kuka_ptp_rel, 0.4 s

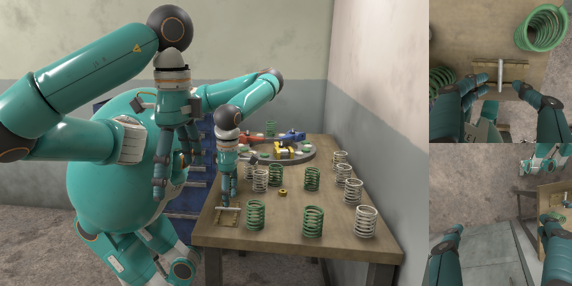R joints 109 120 -44 113 124 -115 -58, 328 -418 1069, 0 0 -100, 0 100 0, 126, tips 0 -75 146, 12 74 147, -12 74 147. L joints 137 26 -85 108 -76 77 26, 331 -104 860, 0 0 -100, 12 -99 0, 40, tips 0 29 145, 12 -28 146, -12 -28 146. Torso joints 352. Base. Camera 544 -878 1287, -29 90 -31, 95 30 -2

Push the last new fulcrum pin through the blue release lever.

L: PTP_REL {A1 -0.91, A2 -0.43, A3 -0.89, A4 0.14, A5 -1.28, A6 -0.78, A7 0.32}
L: GRIP(16.8)
L: SET_thumb({thumb_x 0.0, thumb_y -12.1, thumb_z -1.0})
L: SET_index({index_x 0.0, index_y 11.6, index_z 0.1})
L: SET_middle({middle_x 0.0, middle_y 11.1, middle_z 0.1})
